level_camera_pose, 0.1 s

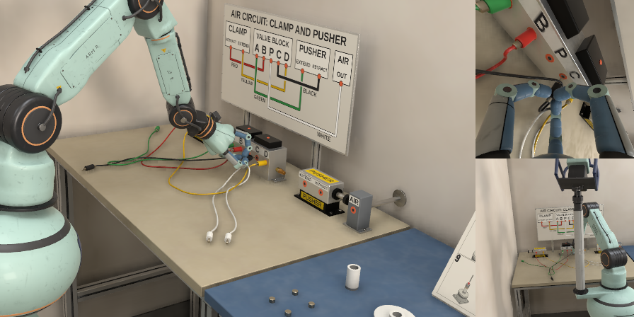R 51 617 1711, 70 62 35, 66 -39 -64, 8, tips 0 -14 132, 6 3 129, -11 9 133. Base. Camera 671, 2 34 94, 100 -4 0
R513654678570562535566461436008t500500500i500500500m500500500 B500500500

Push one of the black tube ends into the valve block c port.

R512654678572558538566460436000t500504497i499499499m505495496
